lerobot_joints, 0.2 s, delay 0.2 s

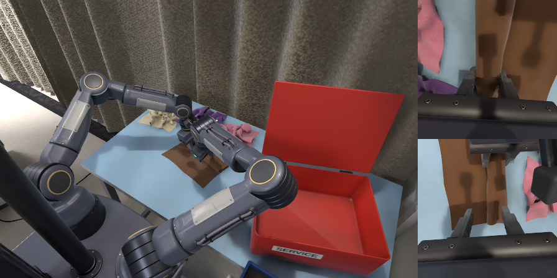R joints 26 47 60 108 -74 57 -13, 490 -81 92, 29 17 -94, 95 -18 26, 50. L joints 10 66 47 80 -63 62 -47, 555 13 20, 8 -19 -98, -98 18 -11, 38. Torso joints 515. Base. Camera -66 -451 868, 59 38 -72, 54 -84 0
{"right_j1.pos": 26.2, "right_j2.pos": 47.4, "right_j3.pos": 59.9, "right_j4.pos": 108.3, "right_j5.pos": -74.2, "right_j6.pos": 56.9, "right_j7.pos": -13.3, "right_grip.pos": 45, "left_j1.pos": 10.0, "left_j2.pos": 65.6, "left_j3.pos": 47.3, "left_j4.pos": 80.1, "left_j5.pos": -63.3, "left_j6.pos": 61.9, "left_j7.pos": -47.1, "left_grip.pos": 35, "t1.pos": 515.2, "forward.pos": 0.0, "left.pos": 0.0, "turn_left.pos": 0.0}

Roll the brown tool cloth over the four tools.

{"right_j1.pos": 24.2, "right_j2.pos": 54.3, "right_j3.pos": 61.1, "right_j4.pos": 92.7, "right_j5.pos": -61.7, "right_j6.pos": 67.0, "right_j7.pos": -26.7, "right_grip.pos": 45, "left_j1.pos": 11.6, "left_j2.pos": 59.2, "left_j3.pos": 44.0, "left_j4.pos": 93.3, "left_j5.pos": -74.8, "left_j6.pos": 47.0, "left_j7.pos": -36.0, "left_grip.pos": 33, "t1.pos": 515.2, "forward.pos": 0.1, "left.pos": 0.0, "turn_left.pos": 0.0}
